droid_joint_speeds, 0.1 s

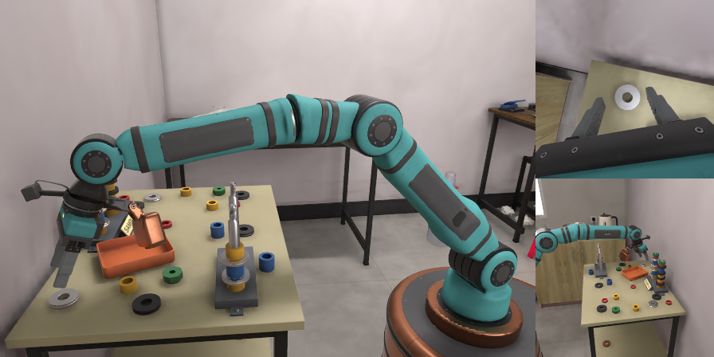R joints -19 39 57 6 58 167, 1060 361 68, 38 22 -90, 50 -86 0, 66. Camera 668 1002 489, 1 -94 -35, -100 0 -1

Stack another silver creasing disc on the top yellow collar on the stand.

[0.00, 0.01, -0.01, 0.00, 0.00, 0.00, 0.40]
